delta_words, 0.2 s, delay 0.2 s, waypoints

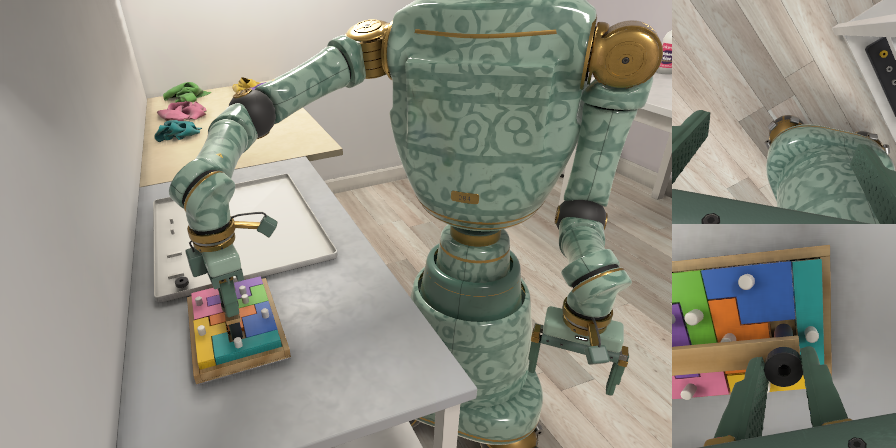R -214 499 616, 0 100 0, 43 0 -90, 27. L 357 664 572, 0 100 0, -89 0 45, 110. Base. Camera 1373, -4 51 86, 100 7 0

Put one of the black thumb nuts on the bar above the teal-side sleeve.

R right 1 down 6 tipaway 0 close 27 L right 0 B500500500
